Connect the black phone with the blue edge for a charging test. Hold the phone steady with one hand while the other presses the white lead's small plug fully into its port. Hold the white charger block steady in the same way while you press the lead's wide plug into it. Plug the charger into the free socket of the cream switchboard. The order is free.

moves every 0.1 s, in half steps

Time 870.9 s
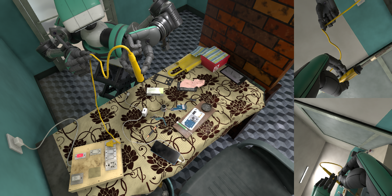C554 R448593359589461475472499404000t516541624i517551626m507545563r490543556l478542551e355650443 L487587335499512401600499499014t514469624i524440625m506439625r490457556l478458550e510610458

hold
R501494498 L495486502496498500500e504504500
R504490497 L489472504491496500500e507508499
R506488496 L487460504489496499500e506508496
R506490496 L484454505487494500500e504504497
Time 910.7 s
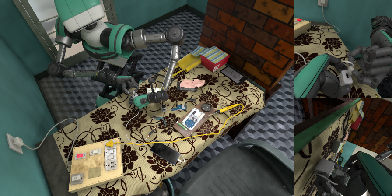C554 R467714415549536420585502553004t518533606i518559608m507545563r490543556l478542551e341698455 L466726415461564566585498552032t515480625i526433626m509433626r490457556l478459551e530647455

R501504494501502503500
R501506498e504508504
R500506500e504518509
R500506500e504518511
R498506499
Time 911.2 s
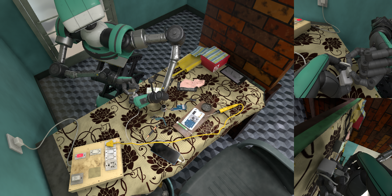C554 R467716414547537420585503552004t518533606i518559608m507545563r490543556l478542551e343701456 L466726415461564566585498552032t515480625i526433626m509433626r490457556l478459551e530647455

R500506500
R500506500
R500504500
hold
hold
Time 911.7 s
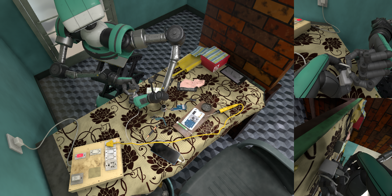C554 R467717414548536420585503552004t518533606i518559608m507545563r490543556l478542551e343702456 L466726415461564566585498552032t515480625i526433626m509433626r490457556l478459551e530647455

Rt501514493i503485491m500500499
Rt502517491i504483489
Rt502519490i504481487
Rt502521488i504479485
Rt503523486i506477483
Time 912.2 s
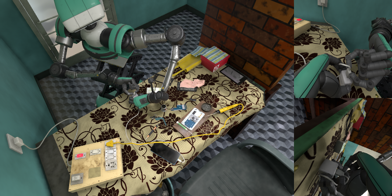C554 R467717414548536420585503552003t518533606i518559608m507545562r490543556l478542551e343702456 L466726415461564566586498552032t515480625i526433626m509433626r490457556l478459551e530647455

Ri505477483
hold
R500504500t503523485
R500508500
R500510500
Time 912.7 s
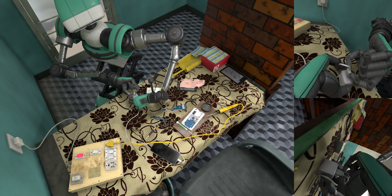C554 R467717414548536420585503552003t518534606i518559608m507545562r490543556l478542551e343702456 L466726415461564566586498552032t515480625i526433626m509433626r490457556l478459551e530647455

R498512499
R498516499
R499518497
R499518497 Lt505453480i495525491m496525489
R496520498
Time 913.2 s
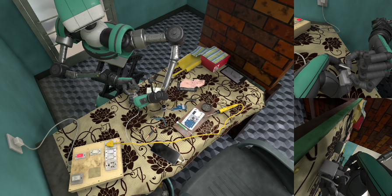C554 R468718414548536420585503552003t516534606i518559609m507545562r490543556l478542551e343702457 L466726415461564566586498552033t515480625i525433626m509432626r490457556l478459551e530647455

hold
hold
R499520497
hold
hold
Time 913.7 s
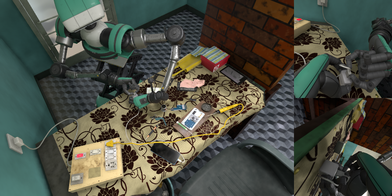C554 R468718414548536420585502552003t516534606i518559609m507545562r490543556l478542551e343702457 L466726415461564566586498552032t515480625i525433626m510432626r490457556l478459551e530647455

R496520496
hold
R494522495
hold
R494524495
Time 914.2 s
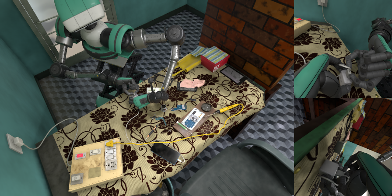C554 R467718414549535420585502553003t516534606i518559609m507545562r490543556l478542551e342702457 L466726415461564566585498552032t515480625i525433626m510432626r490457556l478459551e530647455

R494528495e501518512
R496528496e501524516
R496526496e504520515
Re502512510
L500500500501500503500
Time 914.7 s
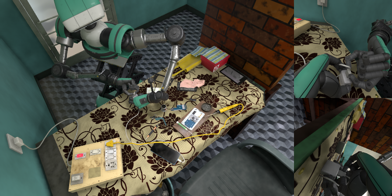C554 R467719414548536420585502553003t514534606i518559609m507545562r490543556l478542551e343705459 L465726415461564566586498552032t515480625i525433626m510432626r490457556l478459551e530647455

hold
hold
R497510496
R498500499500500500500
R500498500
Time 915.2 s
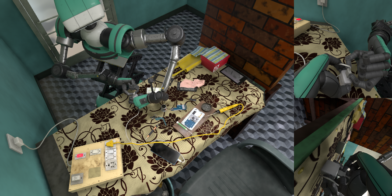C554 R467719414548536420585502552003t515534606i518559609m507545562r490543556l478542551e343705459 L465726415461564567586498552032t515480625i525433626m510432626r490457556l478459551e530647455

hold
hold
hold
hold
Rt504524484i505477483
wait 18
Rt503523483
R498500499
R500496500
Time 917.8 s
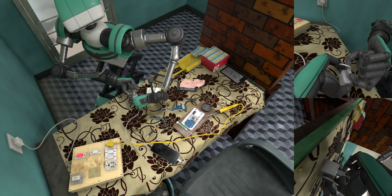C554 R467718414549536420585502553003t516534607i518559609m507545562r490543556l478542551e343705459 L465726415461564567586498552032t515479625i525433626m510432626r490457556l478459551e530647455

R500494500
hold
L502500501
hold
hold
R500500500
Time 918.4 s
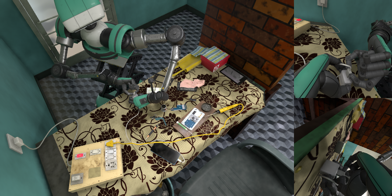C554 R467718414549536420585502553003t516534607i518559609m507545562r490543556l478542551e343705459 L465726415461564567586499552032t515479625i525433626m510432626r490457556l478459551e530647455

hold
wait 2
Rt501517490i503483489
Rt500505497i501494497
Rt500499500i499500500
Rt500498500i499501500
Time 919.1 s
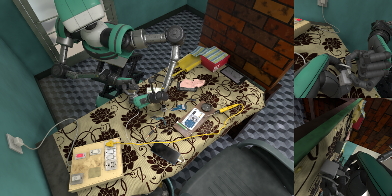C554 R467718414549535420585502553004t516533607i518560609m507545562r490543556l478542551e343705459 L466726415461564567586499552032t514480625i525433626m510432626r490457556l478459551e530647455

Rt500497500i500502500
Rt500497500i500502500
Rt500494501i499506499m500499502r500499502l500500501
Rt501495500i499508498m500499506r500498504l501498503
Ri500505499r500497505l500499503
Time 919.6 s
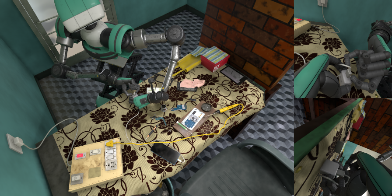C554 R467718414548536420585502552014t517527607i517568608m507544566r490541559l478540553e343705459 L466726415461564567586499552032t514480625i525433626m510432626r490457556l478459551e530647455

Ri500501499m500500506r500499506l501498505
Ri500499500m499500506r500500504l500500503
Rt500501500r500501503l500500503
Rm500500503r500500502l500500502
Rr500500502
Rm500500501l501500501
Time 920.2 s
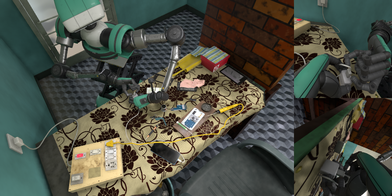C554 R467718414548536420585502553013t517527607i517568608m506544574r490541565l478540558e343705459 L466726415461564566586499552032t514480625i525433626m510432626r490457556l478459551e530647455

R498496504t500496500i500503500r500499501l501500501
R490490515i499504500
R479482528
R467476539t500498500
R455474540501502503500 L500496500
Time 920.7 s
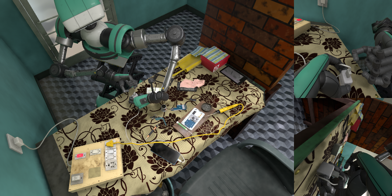C554 R463715419549535420585502553019t517523607i517571608m506544574r490540566l479540559e339706461 L466726415461564566586499552032t514480625i525433626m510432626r490457556l478459551e530647455

R435468523503504504500 L498482499
R417462505503504504500 L496464496
R411458495 L491448487500498500500
R413460495 L485440477502494501500
R426466496498498499500 L471436459502488501500
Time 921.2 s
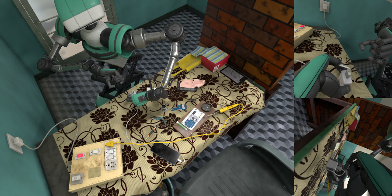C554 R443705422546538420586503551020t517522607i517572608m506544574r490540566l479540559e320698465 L464716412460563566585499553032t513480624i525433626m510432626r490457556l478459551e529645458

R441474497499496497500 L460438442502482501500e500506491
R459482497499496497500 L452444427502478501500e501514480
R473488495 L449450419500476500500e499516470
R487494498 L446460415500474500500e496518460
L446470410499472502500
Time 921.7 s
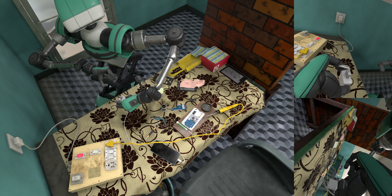C554 R433701421548536420585502553020t517522607i517572608m506544574r490540566l479540559e310689469 L450702391447563557572498570032t513480624i525433626m510432626r490457556l478459551e529648452

L447478409499470502500
L451482406500468500500
L455486406500468500500
L461488409499468502500
L472492426499474502500e484500461
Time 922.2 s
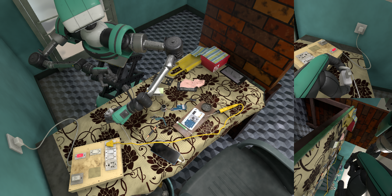C554 R433701421548536420585502553020t517522607i517572608m506544574r490540566l479540559e310689469 L438698369435562543553498585032t512480624i525433626m510432626r490457556l478459551e526654439

L483496445500480500500e485476472
L488500458498482499500e483468476
L488498461498484499500e484470479
L489496454500482500500e479468474
R500498500 L491496437500476500500e475466470
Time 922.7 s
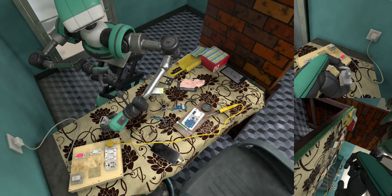C554 R433701421548536420585502553020t517522607i517572608m506544574r490540566l479540559e310689469 L434697354428563531537497593032t512480624i525433626m510432626r490457556l478459551e521647432

L490500426500472500500e469466464
L497500413498466499500e462466459
L505500404498462499500e458466459
L519502400498460499500e454466459
L531506399500460500500e451470460
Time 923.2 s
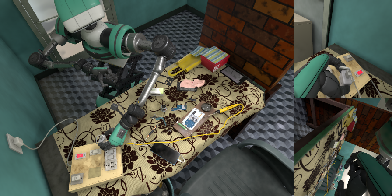C554 R433701421548536420585502553020t517522607i517572608m506544574r490540566l479540559e310689469 L434698329423563507507497600032t512480624i525433626m510432626r490457556l478459551e511639421

L538506403498460499500e453478461
L540510406498462499500e454488461
L535520426498468499500e463500466
L527536451500478500500e479516476
L519542476500486500500
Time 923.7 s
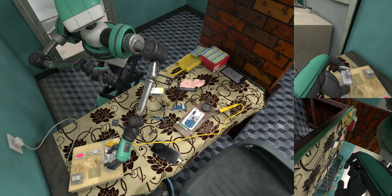C554 R433701421548536420585502553020t517522607i517572608m506544574r490540566l479540559e310689469 L441703311423563488483497598032t512480624i525433626m510432626r490457556l478459551e501637412

L511536492
R500498500 L504518500
hold
L502500501
hold
hold
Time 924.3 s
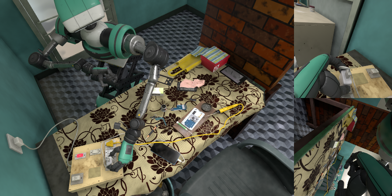C554 R433701421548536420585502553020t517522607i517572608m506544574r490540566l479540559e310689469 L443709309424563486480498598032t512480624i525433626m510432626r490457556l478459551e502641411

L499500502503498499500
L497502501506498496500
L493504501509498496500
L494504499509496496500e463468488
L496508500508496497500
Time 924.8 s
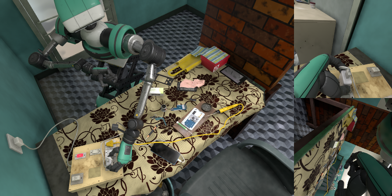C554 R433701421548536420585502553020t517522607i517572608m506544574r490540566l479540559e310689469 L442710310425565488478493597032t512480624i525433626m510432626r490457556l478459551e497637409

L498514499505498498500
L500518500
L502518501501500498500
L502512501
hold
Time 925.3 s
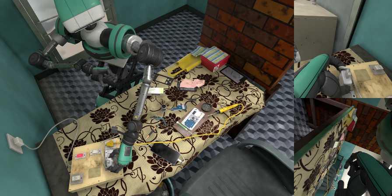C554 R433701421548536420585502553020t517522607i517572608m506544574r490540566l479540559e310689469 L442714309427567489476490597032t512480624i525433626m510432626r490457556l478459551e494637408

hold
hold
L500502500
L500506500
L500508500
L499508502
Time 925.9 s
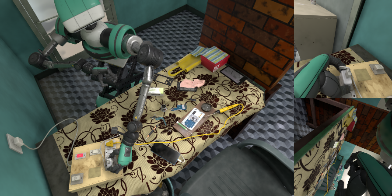C554 R433701421548536420585502553020t517522607i517572608m506544574r490540566l479540559e310689469 L442715309427567489477491597032t513480625i525433626m510432626r490457556l478459551e495638408

L502510501
L502514501
L502516501
L502520501
L502522501
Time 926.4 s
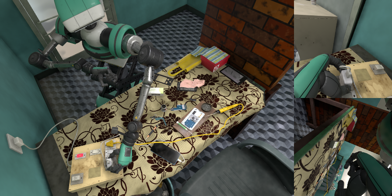C554 R433701422548536420585502553020t517522607i517572608m506544574r490540566l479540559e310689469 L442715309426566488476491597032t514480625i525433626m511432626r490457556l478459551e495639407

L502526501
L502530501
L502532501
L502534501
L504536500
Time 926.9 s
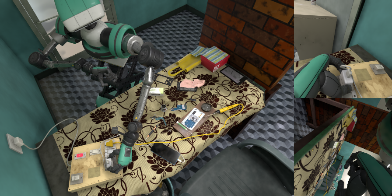C554 R433701422548536420585502553020t517522607i517572608m506544574r490540566l479540559e310689469 L441716309426566488477492597032t516480625i526434626m511433626r490457556l478459551e496641407

L504540500
R501502494 L501506494500500500500
hold
Lt505451480i495525491m494525489
hold
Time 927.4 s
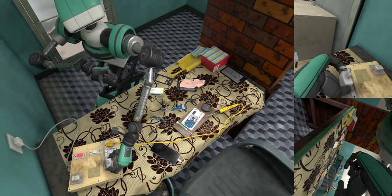C554 R433701422548536420585502553020t517522607i517572608m506544574r490540566l479540559e310689469 L441715309425565488477492597032t514482625i525435626m507434626r490457556l478459551e496641407

hold
hold
L503508499
L503504499
L503502499
hold
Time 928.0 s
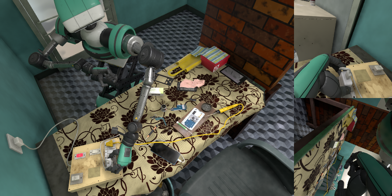C554 R433701421548536420585502553020t517522607i517572608m506544574r490540566l479540559e310689469 L441715309426566488477492597032t512482625i525436626m505435626r490457556l478459551e496640407

hold
L504504497503498499500
hold
hold
L503498499
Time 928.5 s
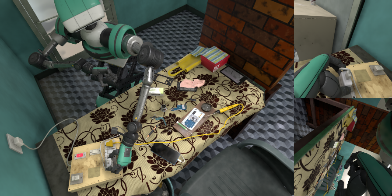C554 R433701422548536420585502553020t517522607i517572608m506544574r490540566l479540559e310689469 L441715309426566488477492597032t512483625i525436626m505435626r490457556l478459551e495640407

L503494499
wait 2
L503494499500500500500
hold
L502498501
hold
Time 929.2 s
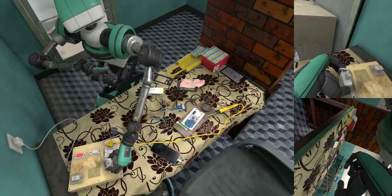C554 R433701421548536420585502553020t517522607i517572608m506544574r490540566l479540559e310689469 L441715309426566488477491597032t511482625i525436626m505435626r490457556l478459551e495639407

hold
hold
L500498500
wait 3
Lt508451482i495523491m500524489
Lt507455484i496519493m501520491r500500501l500500501
L502500501t506476495i499502498m503506496r500502503l501501503
Lt506500500i502485500m504488499r500503508l501502507
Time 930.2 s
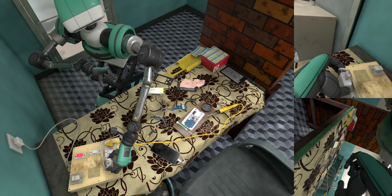C554 R433701421548536420585502553020t517522607i517572608m506544574r490540566l479540559e310689469 L441715309426566488477492597033t511483625i523435626m505434626r490457557l478459552e495639407

Lt504508499i501481499m501482499r500502505l500501504
Lt504510499i500481499m501481499l500501502
Lt503509500i500491500m501490500r500500502l500500502
Lt501503500i500498500m500498500
Lr500500502l500500502
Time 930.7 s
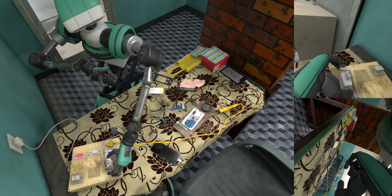C554 R433701421548536420585502553020t517522607i517572608m506544574r490540566l479540559e310689469 L441715309426566488477491597063t516492624i524415625m506415625r490460564l479460558e495639407

Lt499498500i500501500m500501500r500500502
Ll500500501
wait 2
L514486503
L531472505
L544458506497502501500
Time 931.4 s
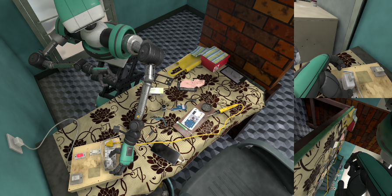C554 R433701421548536420585502553020t517522607i517572608m506544574r490540566l479540559e310689469 L445711309426566488477492597060t515491624i524416625m506415625r490460566l478461559e496637409

L546448510
L551430510e499446529
L551416510e491438531
L546418510
L540434509
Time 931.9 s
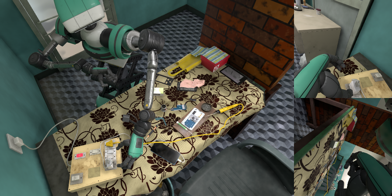C554 R433701421548536420585502553020t517522607i517572608m506544574r490540566l479540559e310689469 L456694311426566488477493597060t515491624i524416625m506415625r490460566l478461559e497625416

L529452505
L519468503
L508484502
hold
R500500500 L500500500
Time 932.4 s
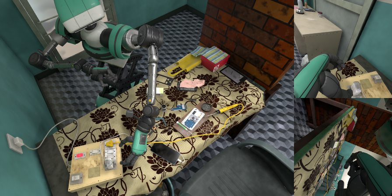C554 R433701421548536420585502553020t517522607i517572608m506544574r490540566l479540559e310689469 L461687312426566488477492597060t515491624i524416625m506415625r490460566l478461559e496621419

hold
hold
hold
hold
hold
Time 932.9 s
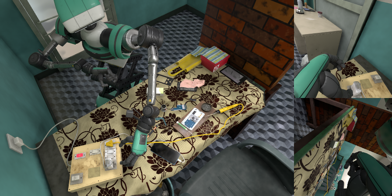C554 R433701421548536420585502553020t517522607i517572608m506544574r490540566l479540559e310689469 L461687312426566488478492597060t515491624i524416625m506415625r490460566l478461559e496621419

done
